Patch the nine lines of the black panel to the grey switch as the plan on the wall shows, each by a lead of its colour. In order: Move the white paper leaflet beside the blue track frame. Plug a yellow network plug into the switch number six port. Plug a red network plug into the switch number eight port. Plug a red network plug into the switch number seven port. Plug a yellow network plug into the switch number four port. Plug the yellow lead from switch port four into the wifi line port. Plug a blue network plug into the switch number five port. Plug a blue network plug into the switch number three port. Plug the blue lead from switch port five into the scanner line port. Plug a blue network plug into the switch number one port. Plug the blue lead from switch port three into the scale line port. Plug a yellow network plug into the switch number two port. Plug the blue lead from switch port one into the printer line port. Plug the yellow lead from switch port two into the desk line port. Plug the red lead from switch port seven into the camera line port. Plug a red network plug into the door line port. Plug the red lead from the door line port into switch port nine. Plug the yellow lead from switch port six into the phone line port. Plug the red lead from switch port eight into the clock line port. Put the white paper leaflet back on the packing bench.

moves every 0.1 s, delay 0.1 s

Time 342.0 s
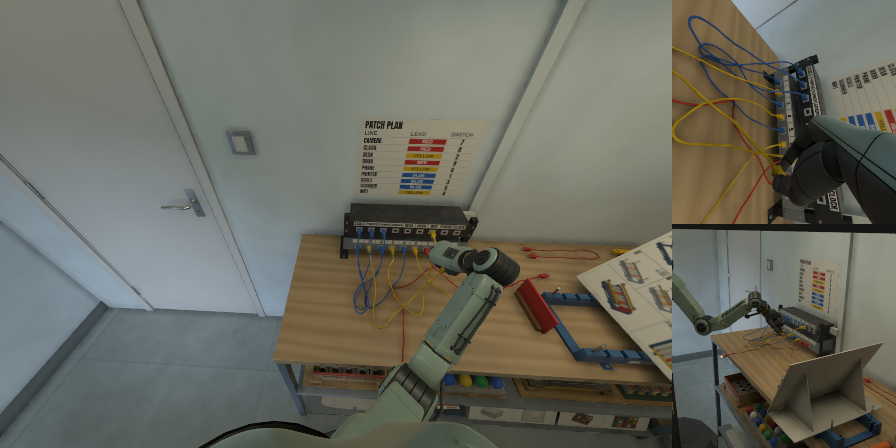C542 R588658374540585534434501575000t520544648i521572650m508554576r486552567e535649282 E457541

R480488526501481501500
R481488525500482501500
R482488525500482500500
R483489523500482500500
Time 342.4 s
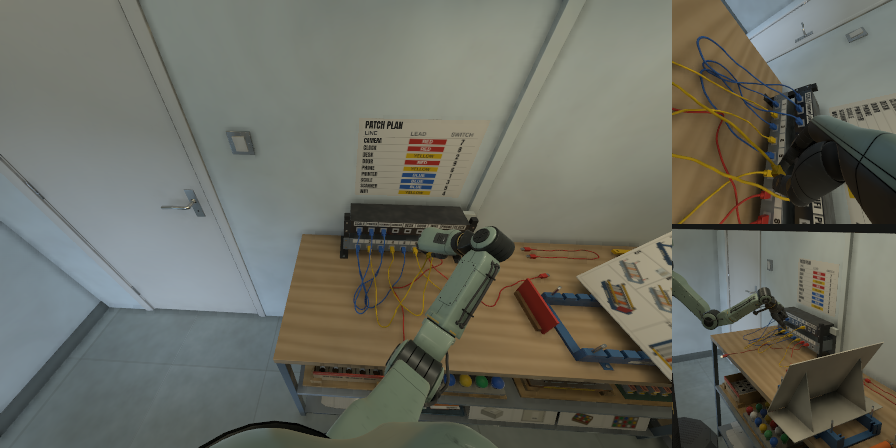C542 R579653386528585544415500553000t520544648i521572650m508554576r486552567e539640292 E457541

R483490522500482500500
R484492521500482500500
R486497519501484500500
R488502517501487500500
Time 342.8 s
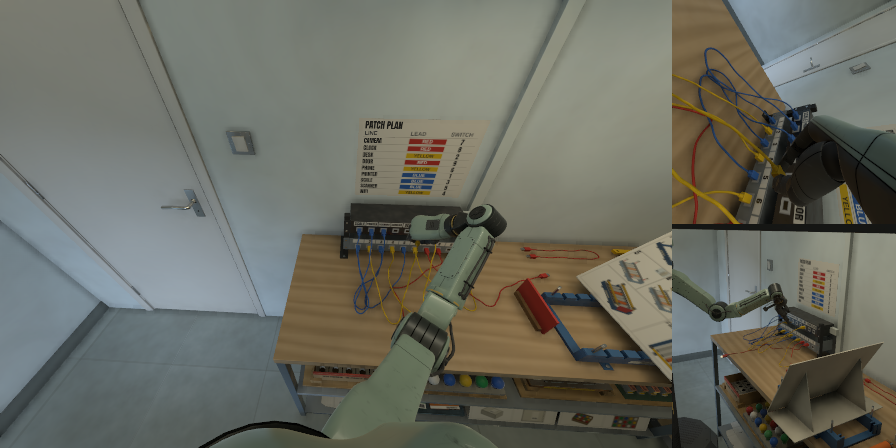C542 R571649396515585550404501528000t520544648i521572650m508554576r486552567e542628302 E457541

R492510513500492500500
R496513509500496500500t505530487i506469486
R499509504t506533485i507466484
R500502501
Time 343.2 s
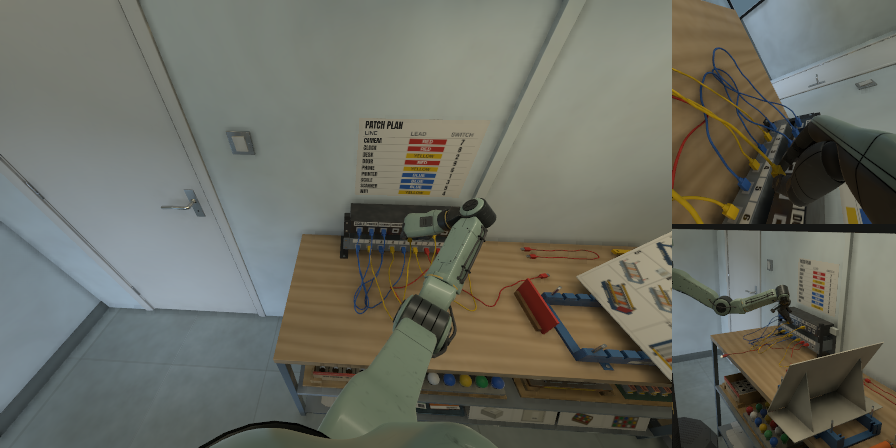C542 R567652402508585552401500514000t520544648i521572650m508554576r486552567e542622307 E457541

Rt504527489i505472489
Rt504520493i504479493m500501498r500501499
R500500500500500501500t503515495i502484495m500501499
R502501504500500504500i501483494
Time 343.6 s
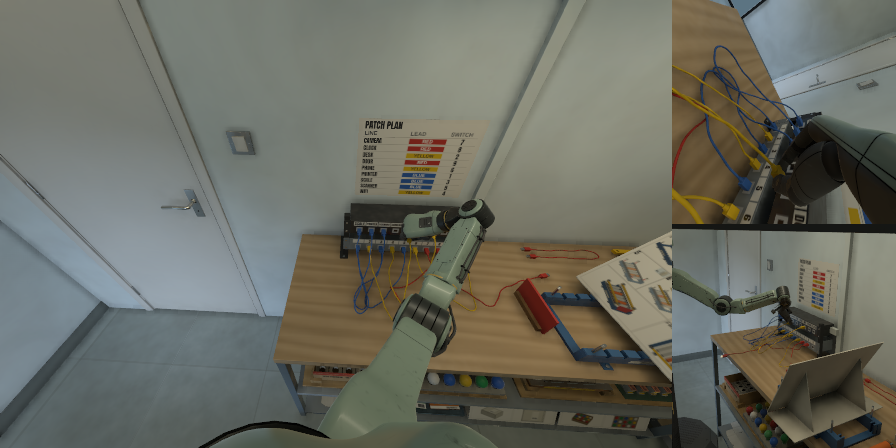C542 R567653403508585552401500514000t520544648i523573651m508554575r486552567e542622307 E457541

R504501508501501506500
R504500509501501505500
R502500508500500503500
R500499508
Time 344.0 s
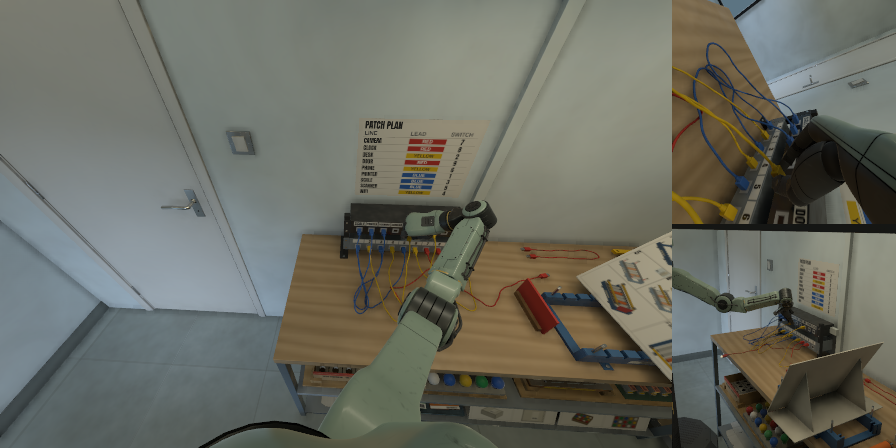C542 R568654406502585553401493515001t520544648i521573651m508555575r486552566e545617308 E457541

R499500507
R501501508
R502502507
hold
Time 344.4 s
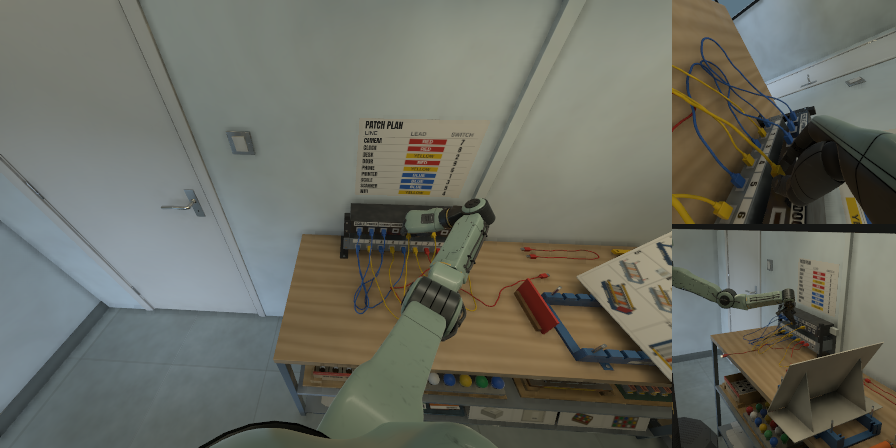C542 R568654409501585553401492514001t521544648i521573651m508555575r486552566e546611311 E457541

R501501502501500500500t502519493i503480493m500499501r500499501
Rt503522492i504477491
Rt503525490i504473489
Rt504529488i505470487
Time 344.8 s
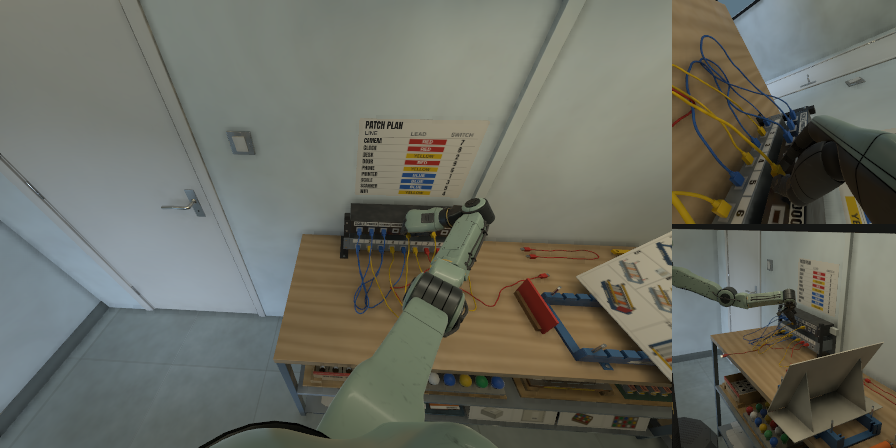C542 R568654410501585553401492514000t521544648i521573651m508554575r486552567e546609312 E457541

Rt504532486i506468486
R501500502t505537482i507463481
R501500503t505539480i507460479
R500501504i507459478
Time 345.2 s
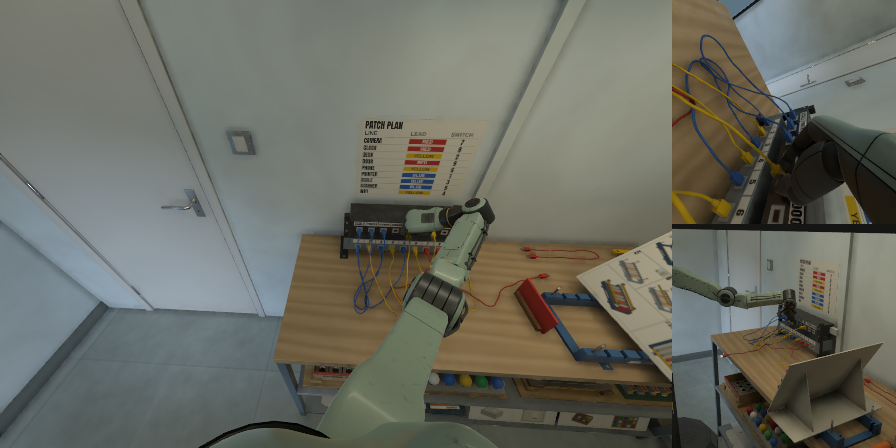C542 R568654410501585553401492514000t521545648i522573650m508554575r486552567e546609312 E457541

R500501505t506539480
R501500505
R501501505
R501501504t503530486i505468485
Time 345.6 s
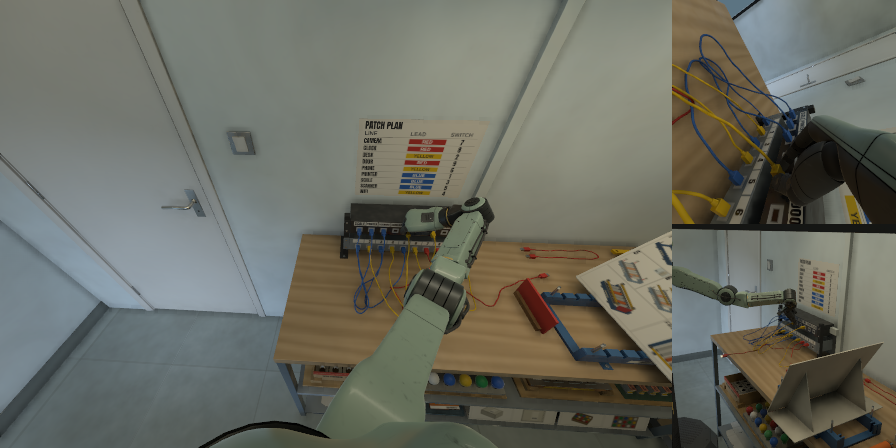C541 R568654411500585553401492514000t521545648i522573650m508554575r486552567e547607313 E457541

R500501501t501511497i501488497
R500501498t500499500i499500500
R500501498i499500500
R500501497i500500499
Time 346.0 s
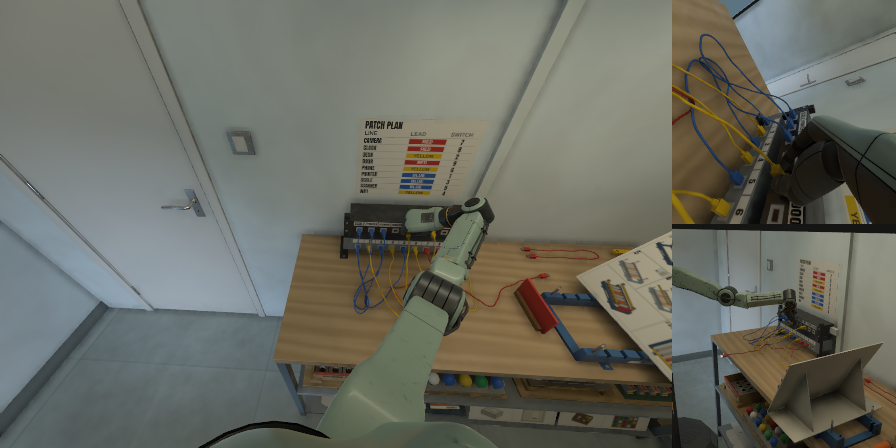C542 R568654410501585553401492514001t520544648i521574651m508554575r486552567e546609312 E457541

R499501491t501500499i501500499
R499501485t501498500i501502500
R499501485t501497500i500502500
R499501489t500498500
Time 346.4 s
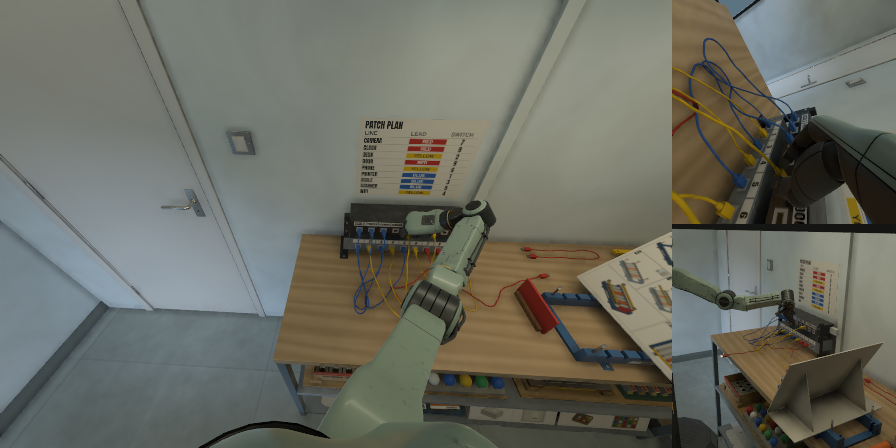C542 R568654407501585553401492514004t521542648i522576650m508554575r486552567e545615309 E457541

R499501494t499497500i499500499m500499505r500498504
R499500499i500498500m500499507r500499506
Rt499498501i500498500m500499509r500499506
Ri500499500m500500510r500498509
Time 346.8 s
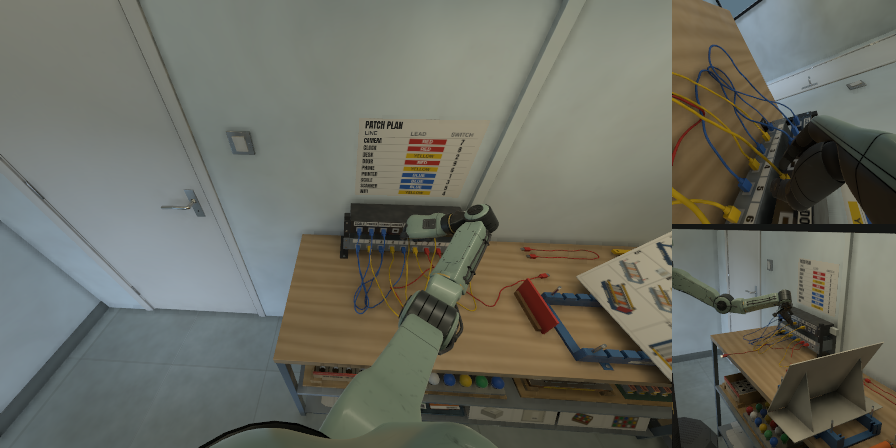C542 R568655404501584554401492514007t521539648i521577650m508553580r486550571e545619307 E457541

Rt499503501i500497500
Rt499505500i500495500
Rt499506500i500495500
Rt500506500i500494500
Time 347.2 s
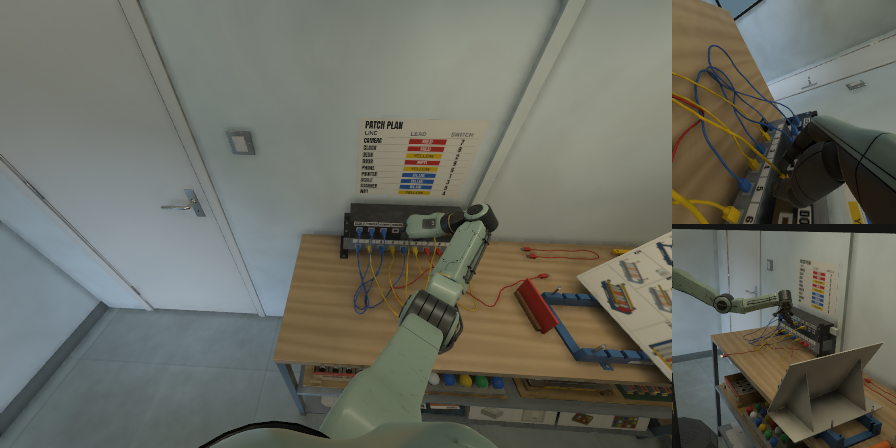C542 R568654404501585553401492514003t520540649i521573650m508552590r486548580e545618307 E457541

Rt500505500i500495500
Rt500505500i500499500
Rt500505500
Rt500502499i500497499
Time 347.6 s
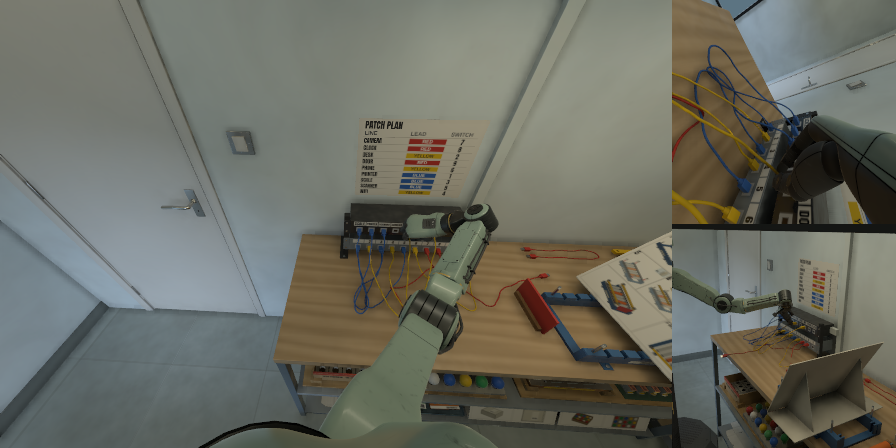C542 R568654404501585553401492514000t519547649i522568651m508552590r486548580e545618307 E457541

Rt501515494i503481494m500500498r500501498
Rt503524489i505472489m500499496r500500496
Rt502519493i504479492
R500500501t501514495i503485495m500500496r500500496
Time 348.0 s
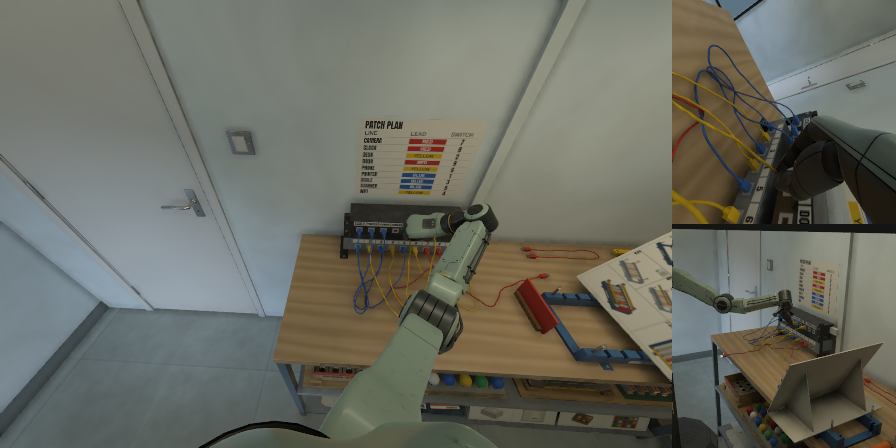C542 R568654404501585553401492514000t520548649i522567650m508552588r486549578e545618307 E457541

R502500508t500509497i501490497m500500496r500500497
R503500515t499507498i500492498r500501497
R504499519t499508497i500492497m500501499r500501499
R504501520r500501501
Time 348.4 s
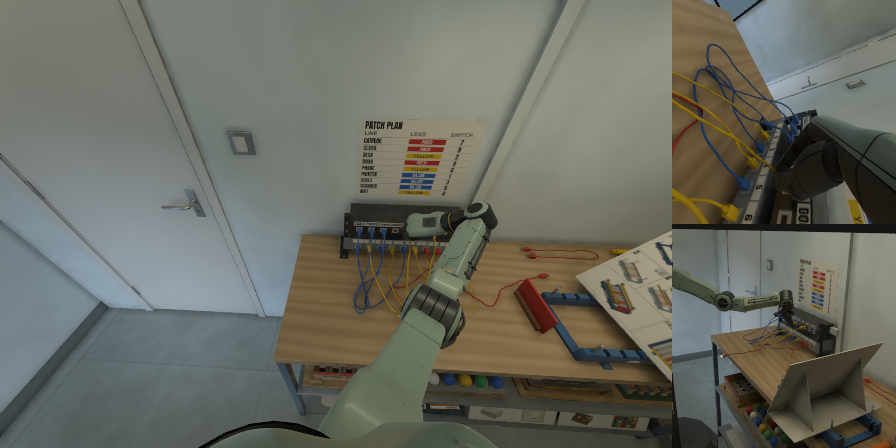C541 R568654407500585553401492514000t522547649i523567651m508552583r486549573e546614310 E457541

R505501519m500500502
R505502519t498507498r500500502
Rm500500502
hold
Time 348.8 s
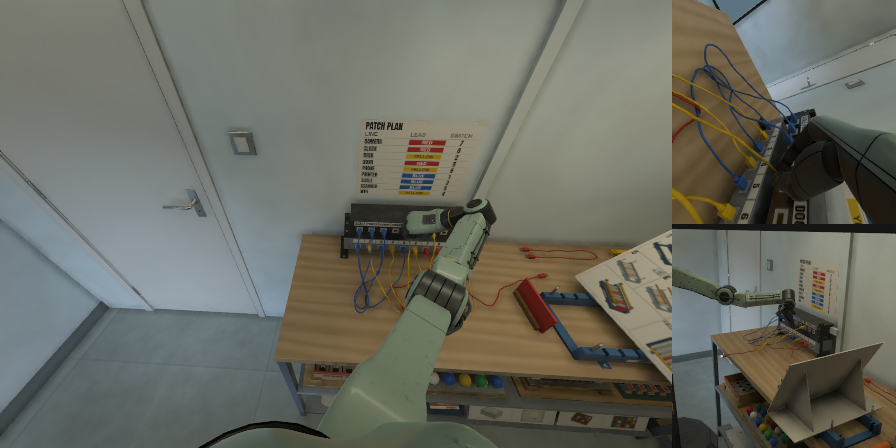C541 R569654410499586552401491513000t523548649i523567650m508552584r486549575e548607315 E457541

Ri500492498
Rr500500501
R505503518
hold
R505503517
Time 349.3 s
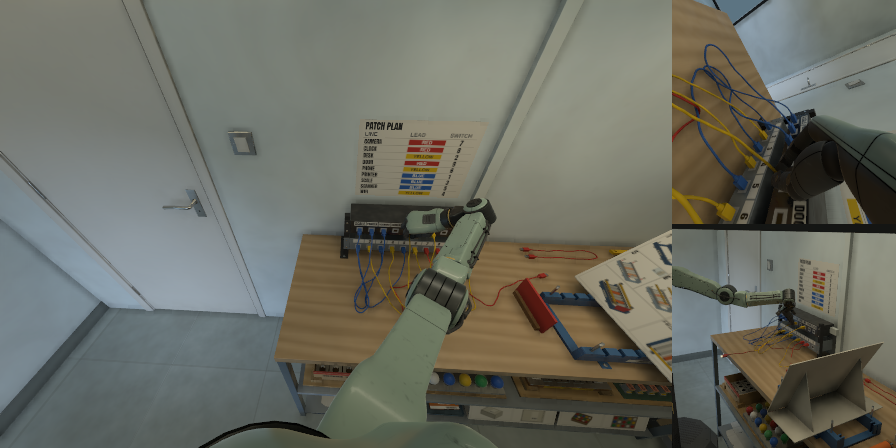C541 R569654410499586552401491513000t523547649i524567651m508553585r486549576e548607315 E457541

R503504511t497503498i499495498m500500502r500499501
R500504503t496496499i498502499m500500503r500499502
R499504498t497492500i499506500m500500504r500499503
R499503498t498492500i498507500
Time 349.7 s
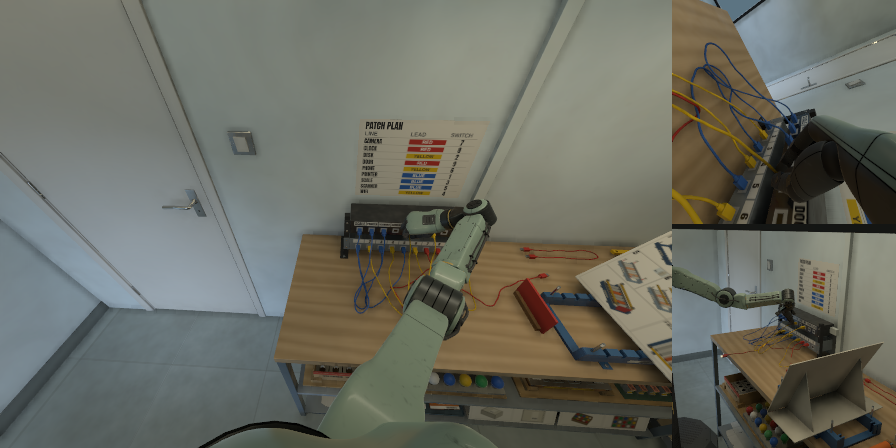C541 R568654408500585553401492513000t522546648i523567650m508553587r486548577e546612311 E457541

R500498496t499496500i499504500
R499490494t500496500i499504500
R495486492t500495500i499505500
R486485491499501499500
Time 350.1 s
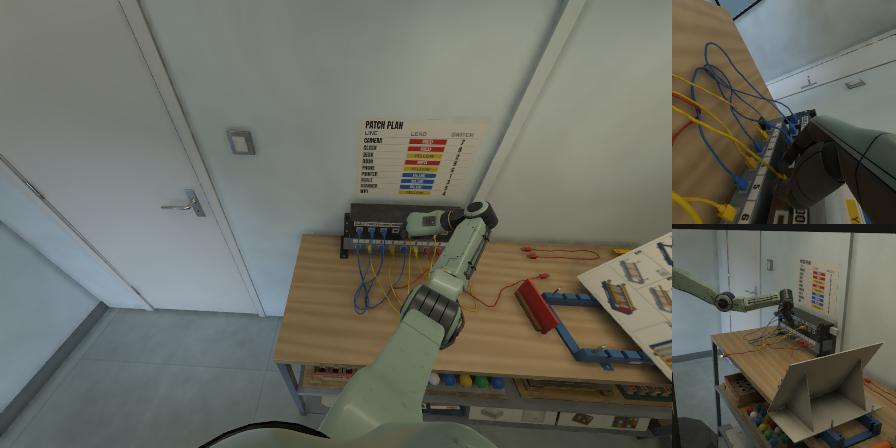C542 R568653405501585553401492514005t520539648i521574650m508553590r486548579e545616308 E457541

R476487489498502498500t500498500i500502500
R466493489498502498500t500497500i500503500
R460498489498503498500t500496500i499504500
R455500489497503498500
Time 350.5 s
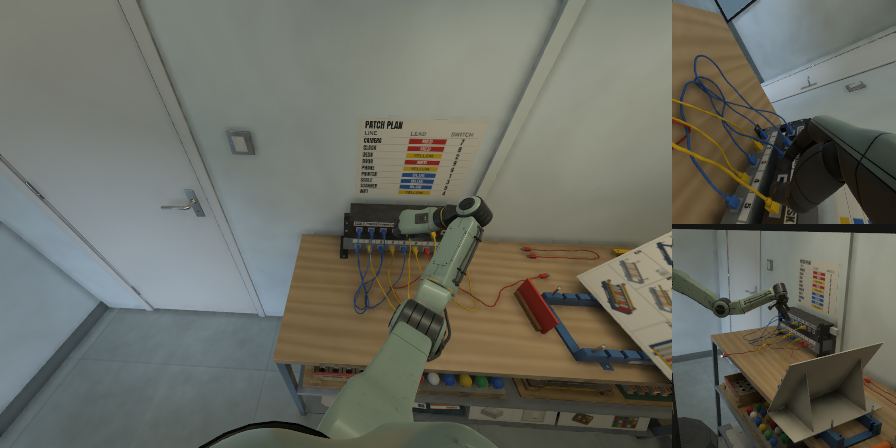C542 R558648401505585552402495517012t519534648i521578650m508553590r486548579e539627305 E457541

R452501487497503499500
R450501486498504499500
R450501485499504498500
R449501485499503498500
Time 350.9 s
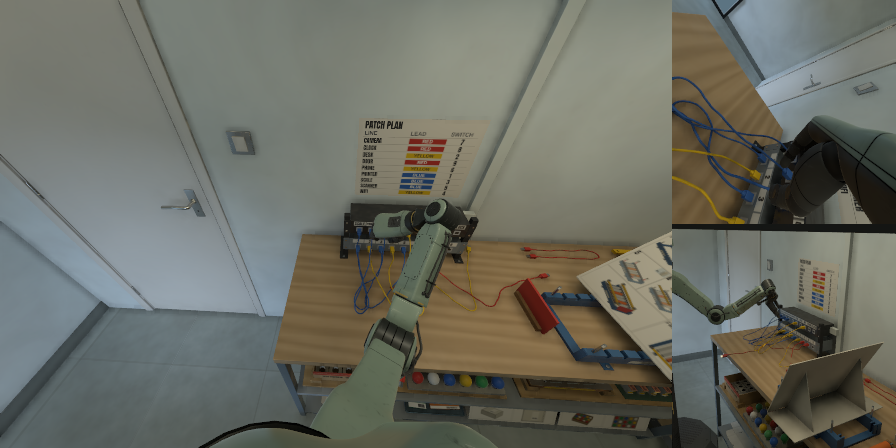C542 R538648395510587548403499523017t519531648i520581650m508553590r486548579e525640301 E457541

R449502486498503498500
R450505488498504498500
R450508490499505498500
R449510491499504498500
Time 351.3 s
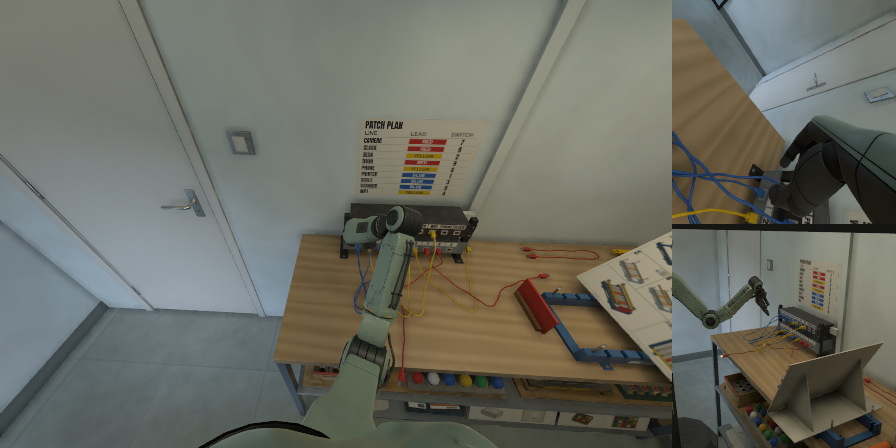C542 R515649389517587546404503529017t519531648i520581650m508553590r486548579e512649296 E457541

R449510491499504498500
R449511491499505498500
R449511490499504499500
R450511489500504499500
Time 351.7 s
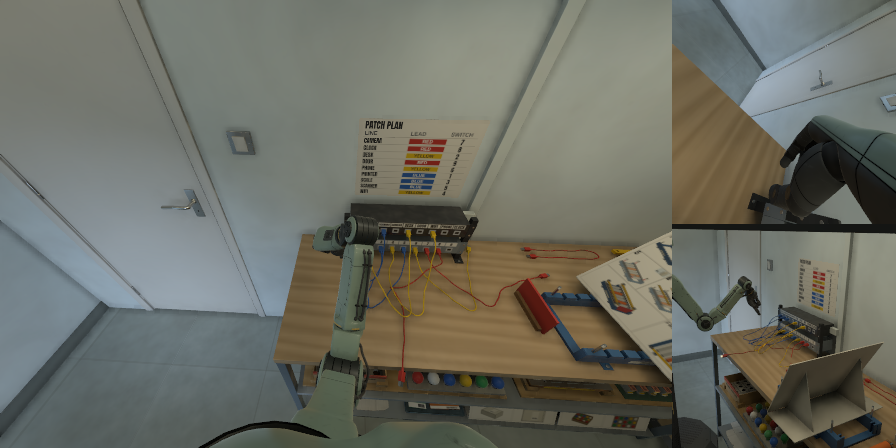C542 R493653385523587543407507536017t519531648i520581650m508553590r486548579e498656291 E457541

R450510489500504498500
R452509489499504498500
R456508490500504499500
R464507492500503499500
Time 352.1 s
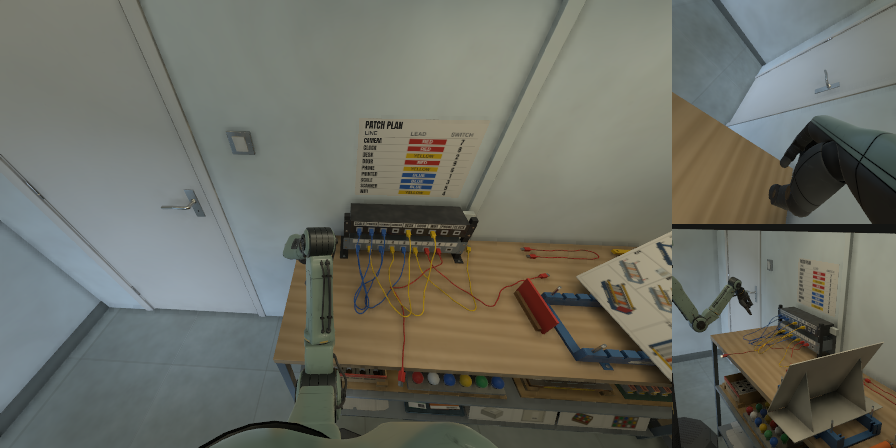C542 R471658380529587540410510542017t519531648i520581650m508553590r486548579e487660285 E457541

R475505494500502499500
R486503496
hold
hold
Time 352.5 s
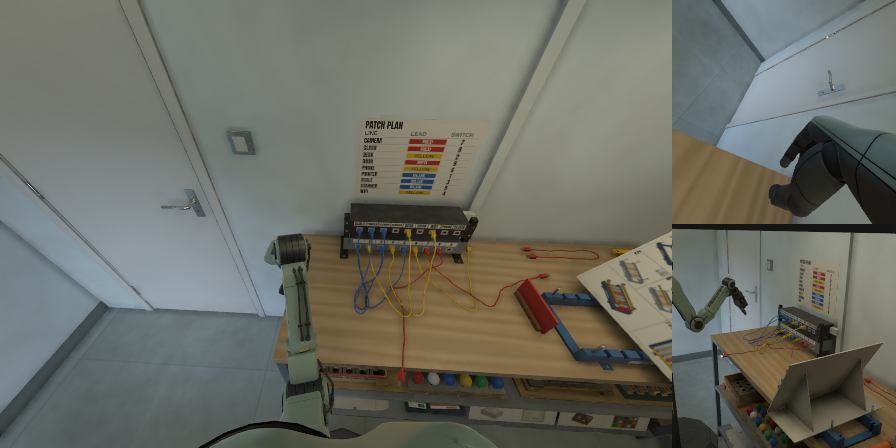C542 R460660377532586539412512546017t519531648i520581650m508553590r486548579e481661281 E457541

hold
hold
hold
B500500505
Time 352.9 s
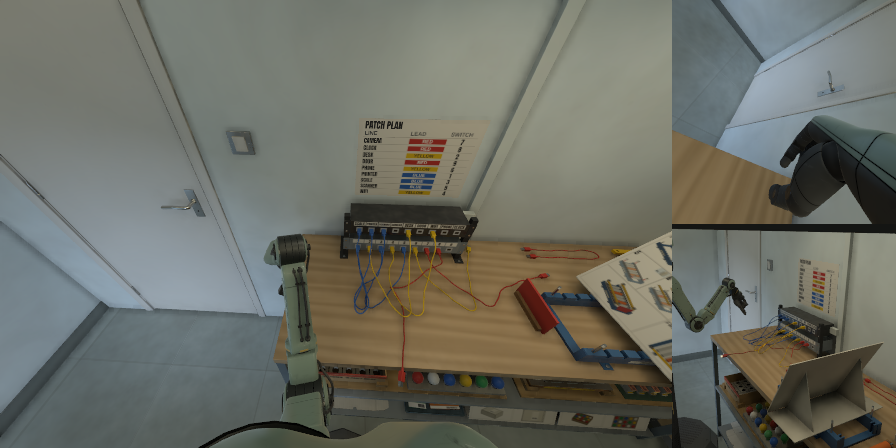C542 R459660377531586539412511545017t519531648i520581650m508553590r486548579e481661281 E457541

B500500513
B500500522
R498500500 B500500530
B500500538
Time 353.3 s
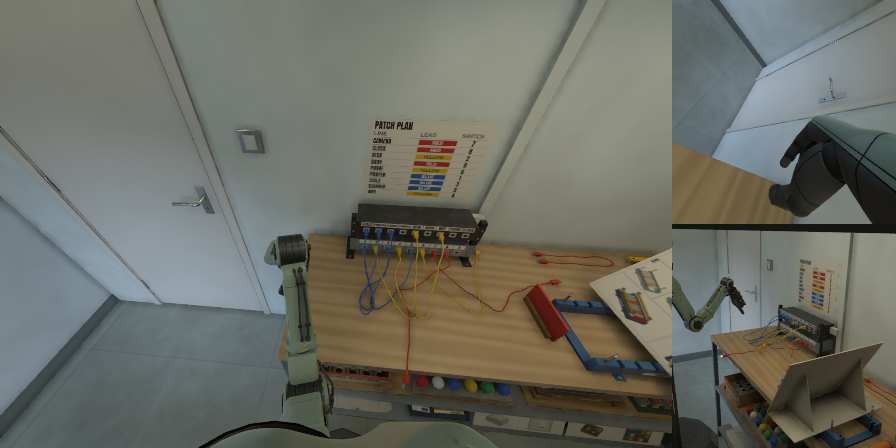C542 R459660377531587539412511545017t519531648i520581650m508553590r486548579e482661281 E457541

R499499499 B500500544
B500500549
B500500554
R499500500 B500500559
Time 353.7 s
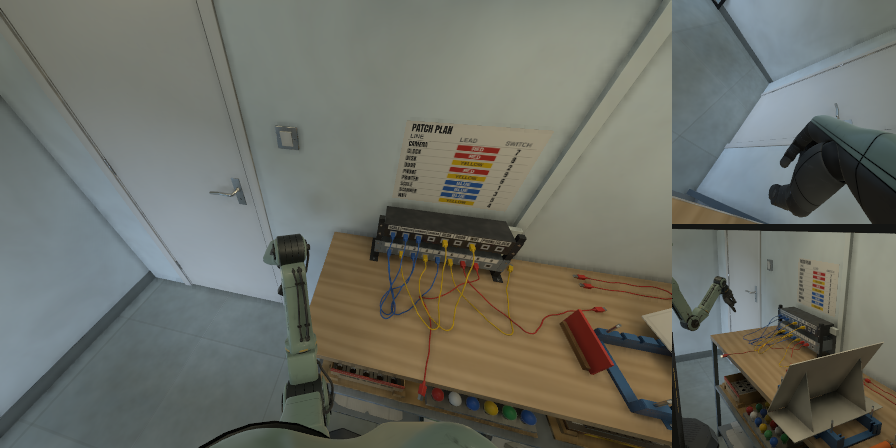C542 R459660377531586539412511545017t519531648i520581650m508553590r486548579e482661282 E457541

B500500562
B500500564
B500500565
B500500566
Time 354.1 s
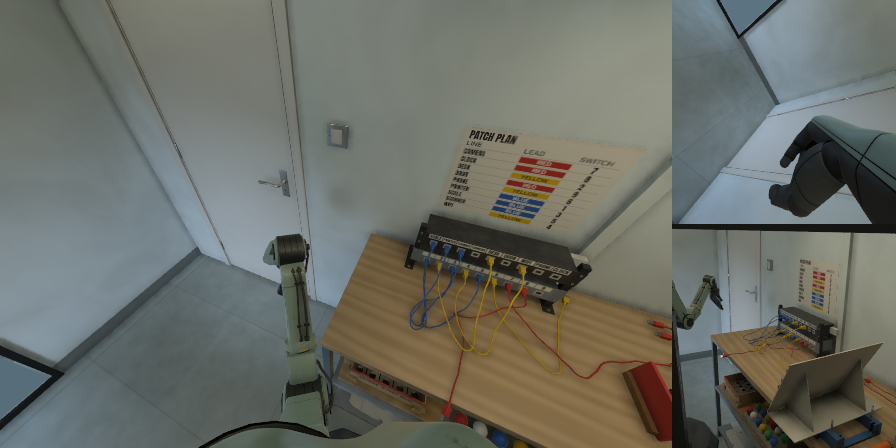C542 R459660377531586539412511545017t519531648i520581650m508553590r486548579e482661282 E457541

B500500565
B500500562
B500500559
B500500555
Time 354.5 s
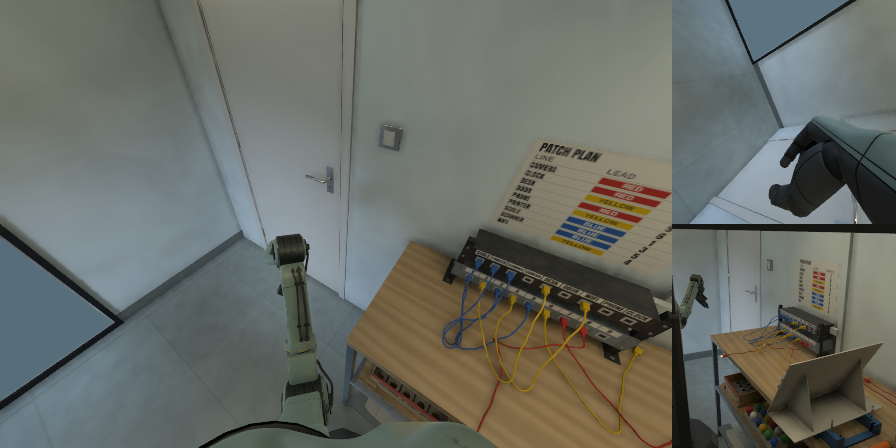C542 R459660377531586539412511545017t519531648i520581650m508553590r486548579e482661282 E457541

B500500550
B500500545
R501500500 B500500538
B500500530
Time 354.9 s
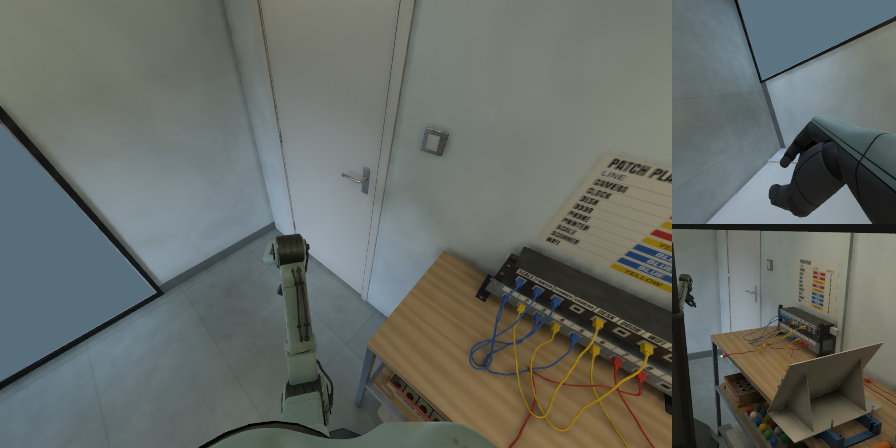C542 R459660377531586539412511545017t519531648i520581650m508553590r486548579e482661282 E457541

B500500523
R501500500 B500500515
B500500507
R501500500 B498500501
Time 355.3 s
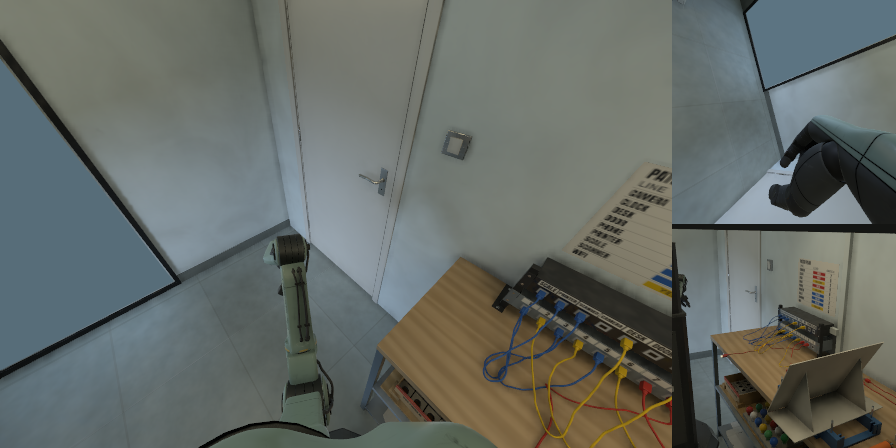C542 R459660377531586539412511545017t519531648i520581650m508553590r486548579e481661281 E457541

B492500500
B485500499
B478500499
B471500500
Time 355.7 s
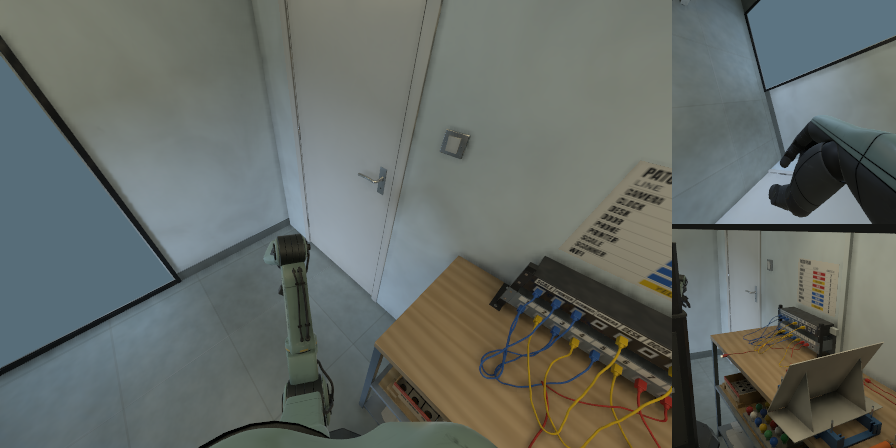C542 R460661377531586539412512545017t519531648i520581650m508553590r486548579e481661282 E457541

B465500500
B460500500
B455500500
B450500500
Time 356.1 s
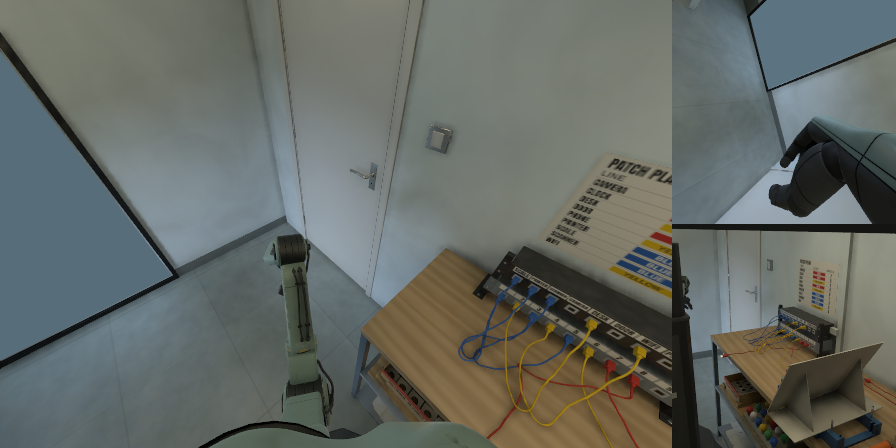C542 R460660377531586539412511545017t519531648i520581650m508553590r486548579e480661283 E457541

B446500500
B443500500
B440500501
B438500501
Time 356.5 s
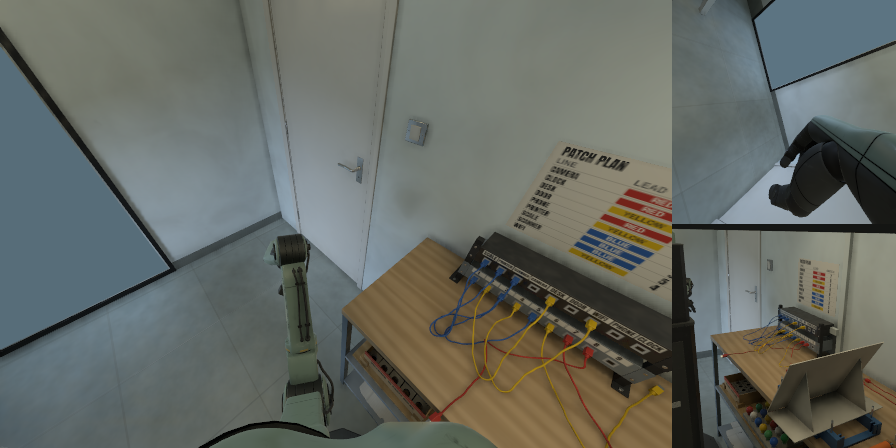C542 R459660377531586539412511545017t519531648i520581650m508553590r486548579e479661284 E457541

B437500501
B437500500
R500500500 B437500500
B438500500
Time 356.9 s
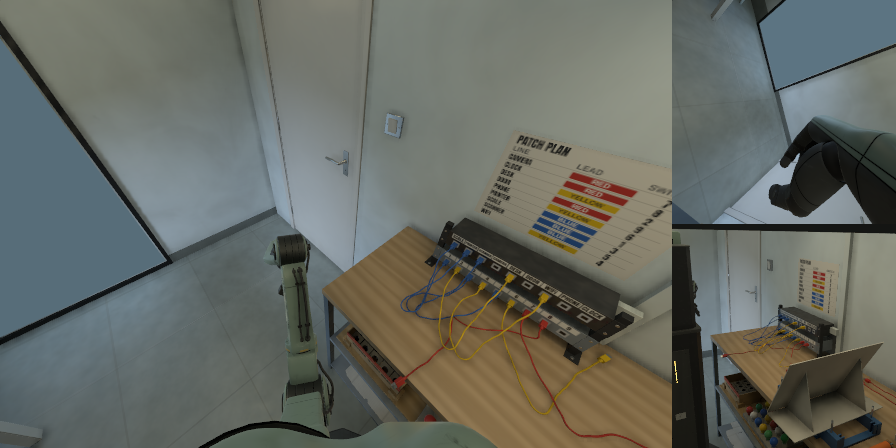C542 R459660377531586539412511545017t519531648i520581650m508553590r486548579e479661284 E457541

B440500501
B442500501
B446500501
B450500500
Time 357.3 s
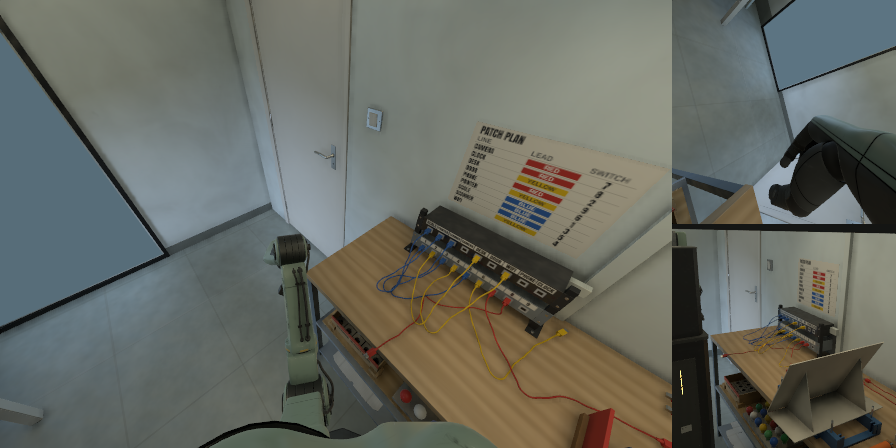C542 R459660377531586539412511545017t519531648i520581650m508553590r486548579e479661284 E457541

B454500500
B459500500
B465500501
B471500500
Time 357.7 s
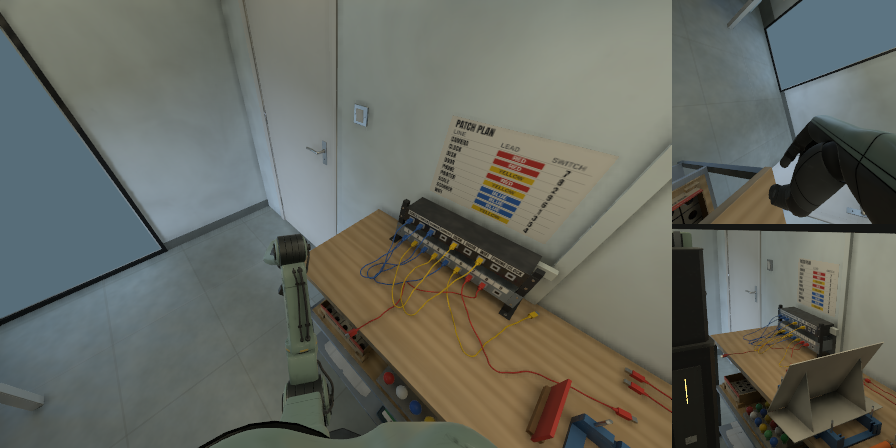C542 R459660377531586540412511545017t519531648i520581650m508553590r486548579e479661283 E457541

B477500500
B483500500
B490500500
hold
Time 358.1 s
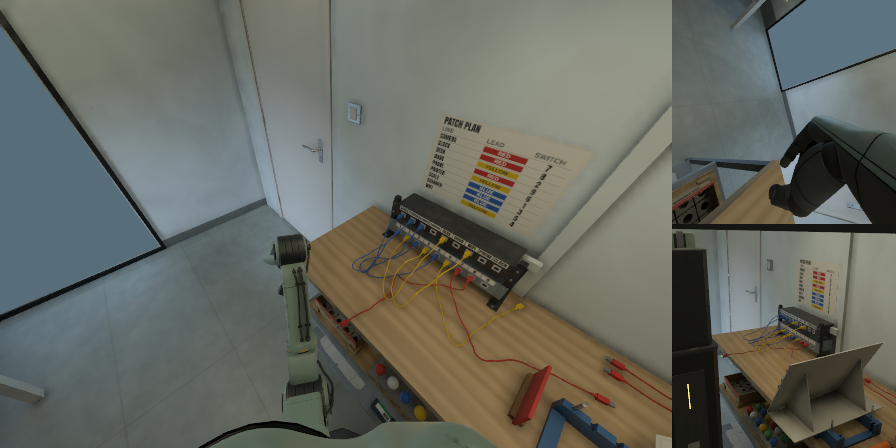C542 R459660377531586540412511545017t519531648i520581650m508553590r486548579e480661282 E457541

B500500497
B501500493
B500500487
B500500482
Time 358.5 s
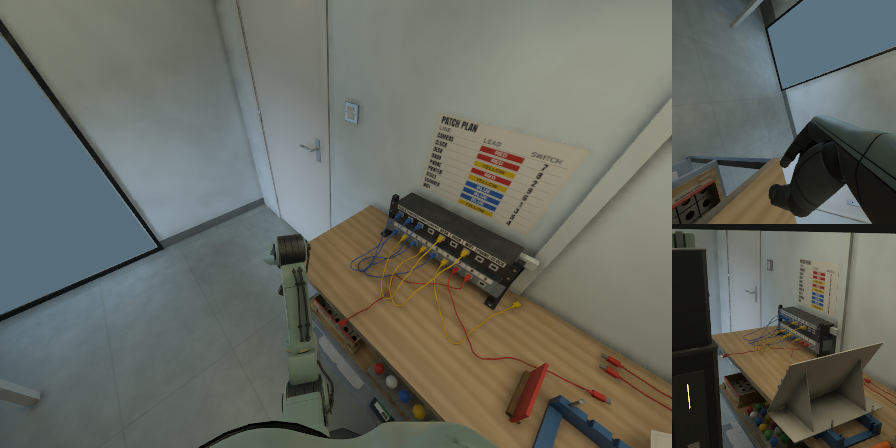C542 R459660377531586539412511545017t519531648i520581650m508553590r486548579e481661281 E457541

B500500477
R501500500 B500500473
B500500469
B500500465
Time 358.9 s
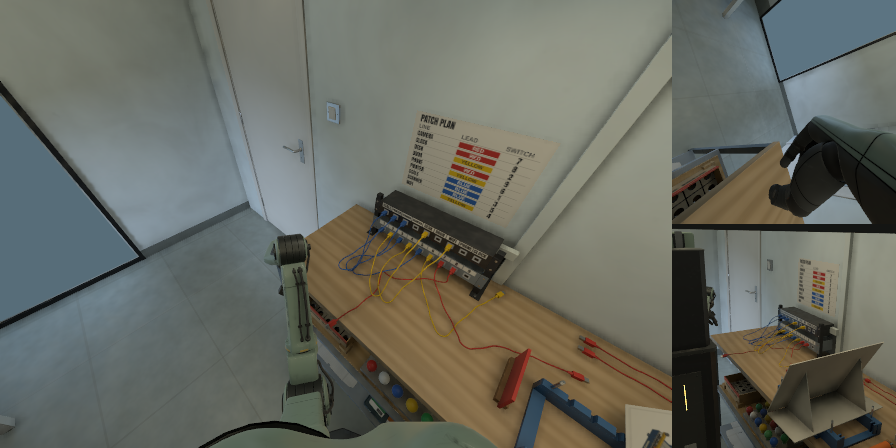C542 R460660377531586539412511545017t519531648i520581650m508553590r486548579e481661281 E457541

B500500461
B500500457
B500500453
R500500501 B500500449
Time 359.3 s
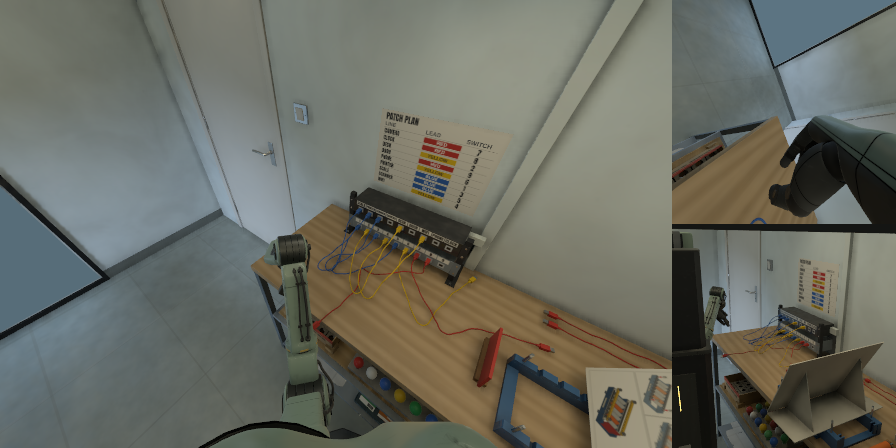C542 R460660377531586539412511545017t519531648i520581650m508553590r486548579e480661281 E457541

B500500446
R501500500 B500500444
B500500441
B500500438
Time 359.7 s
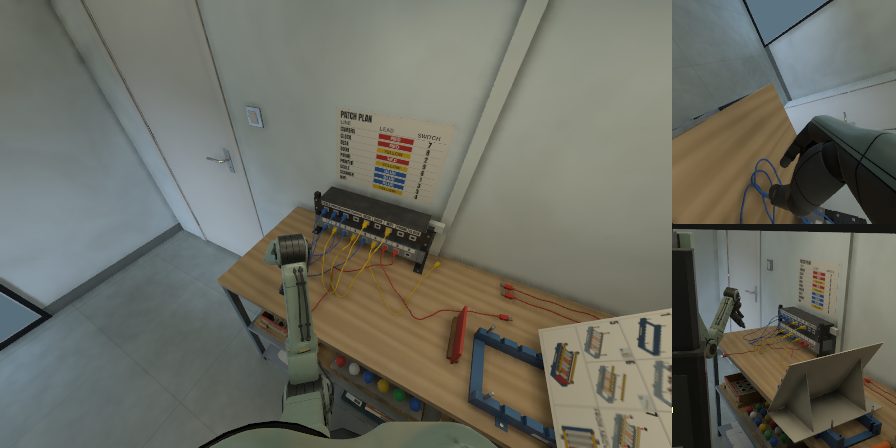C542 R460660377531587539412511545017t519531648i520581650m508553590r486548579e480661281 E457541

B500500436
B500500434
B500500432
B500500432
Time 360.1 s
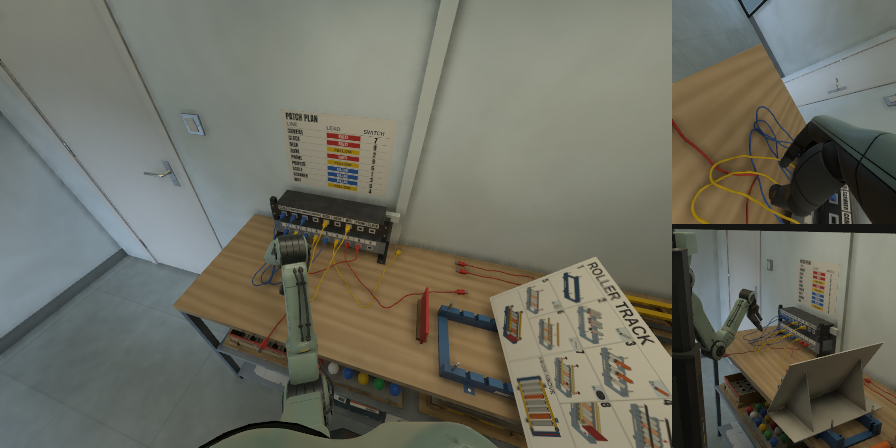C542 R460660377531587539412511545017t519531648i520581650m508553590r486548579e480661281 E457541

B500500431
B500500430
B500500430
B500500431
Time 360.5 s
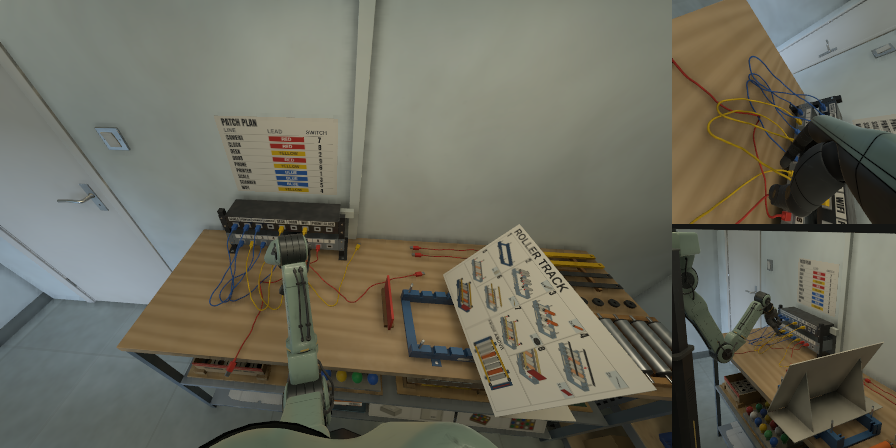C542 R460660377531587539412511545017t519531648i520581650m508553590r486548579e480661281 E457541

B500500431
B500500431
B500500433
B500500434
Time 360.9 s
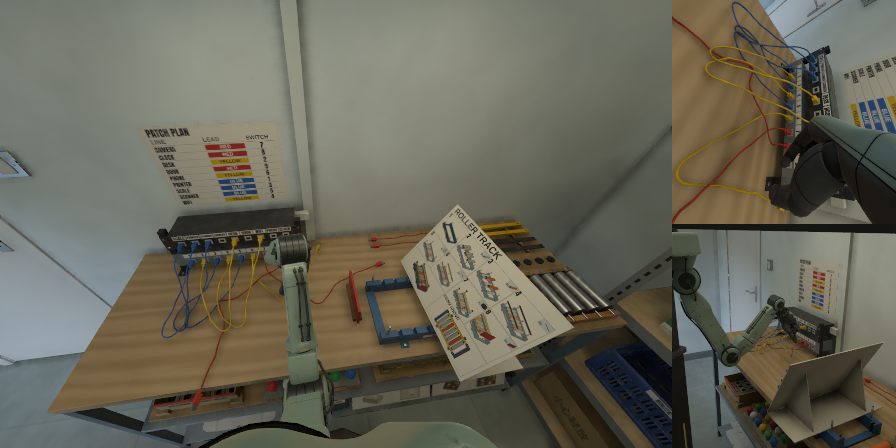C542 R460660377531587539412511545017t519531648i520581650m508553590r486548579e480661281 E457541

B500500436
B500500438
B500500440
B500500443
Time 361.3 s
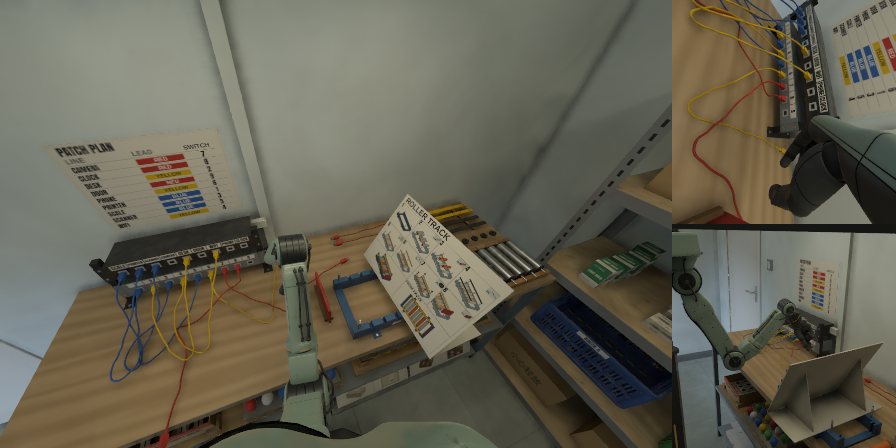C542 R460660377531587539412511545017t519531648i520581650m508553590r486548579e480661281 E457541

B500500446
B500500449
B500500452
B500500456
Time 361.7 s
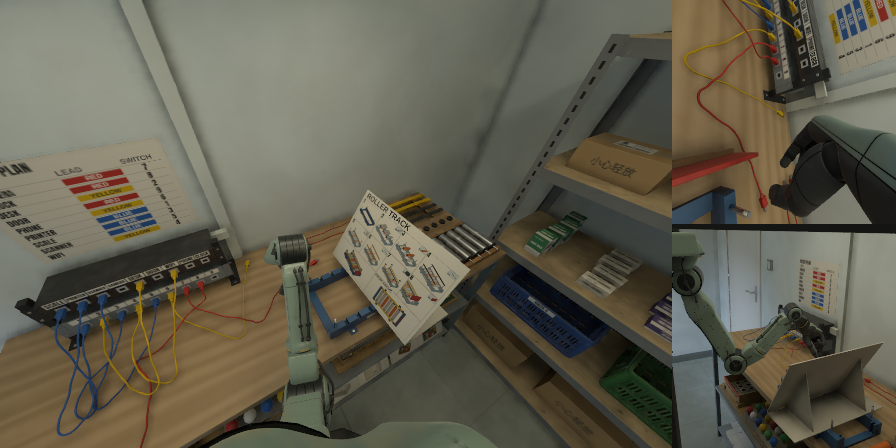C542 R460660377531587539412511545017t519531648i520581650m508553590r486548579e480661281 E457541

B500500460
B500500465
B500500469
B500500473
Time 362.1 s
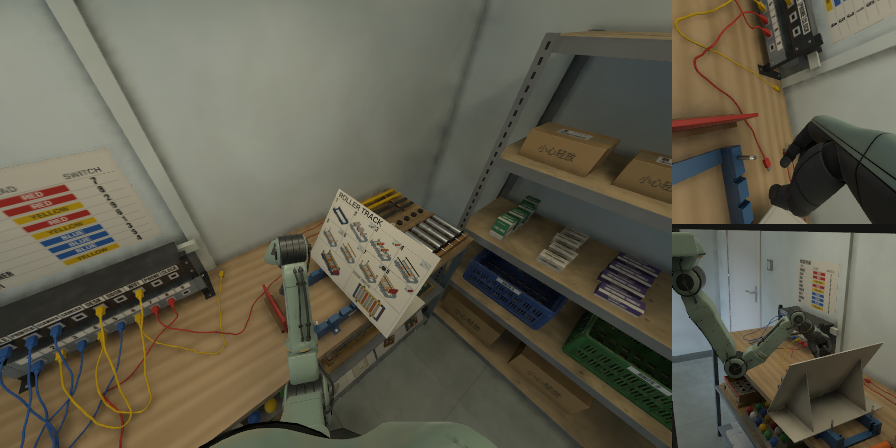C542 R460660377531587539412511545017t519531648i520581650m508553590r486548579e481661281 E457541

R499499500 B500500477
B500500482
R498500499 B500500486
B500500491
